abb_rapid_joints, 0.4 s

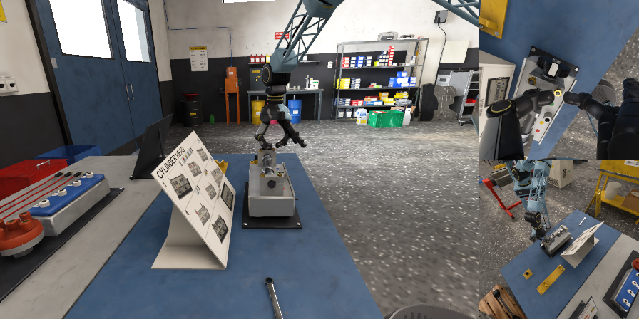R joints -43 59 -50 98 57 51 92, 749 120 179, 1 0 -100, -54 -84 -1, 14, tips 0 -20 158, 30 117 163, 0 17 160, -30 117 164. Torso joints 708. Base. Camera 256 944 465, 60 -73 -33, -78 -62 -3
MoveAbsJ [-43.5,58.8,-49.6,97.9,56.7,50.9,91.8], vmax, fine, tool0;
g_MoveTo 13.6;
Set_thumb [0.0,-20.2,157.7];
Set_index [30.3,117.1,163.1];
Set_middle [0.0,16.7,159.9];
Set_ring [-30.3,116.7,164.0];
Set_torso [708.1];
Set_base [0.0,0.0,0.0];

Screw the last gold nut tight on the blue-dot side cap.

MoveAbsJ [-38.8,54.6,-41.7,98.5,49.9,45.1,53.0], vmax, fine, tool0;
g_MoveTo 14.4;
Set_thumb [0.0,-20.8,157.6];
Set_index [30.3,124.5,157.2];
Set_middle [0.0,17.5,159.8];
Set_ring [-30.3,122.5,158.8];
